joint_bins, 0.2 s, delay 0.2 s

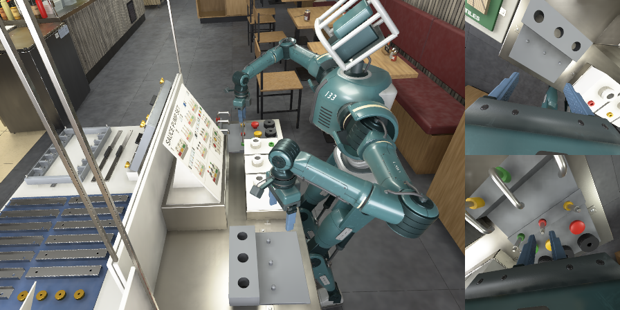R joints 101 67 -113 109 90 -77 62, 420 -334 122, 0 0 -100, -37 -93 0, 27. L joints 110 91 -94 121 -82 105 -130, 322 411 251, 0 0 -100, 35 -94 0, 90. Torso joints 423. Base. Camera 418 992 913, 4 -79 -61, -100 0 -6

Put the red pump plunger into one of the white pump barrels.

122 127 127 126 124 134 127 63 128 128 128 128 128 128 128 209 128 128 128 128
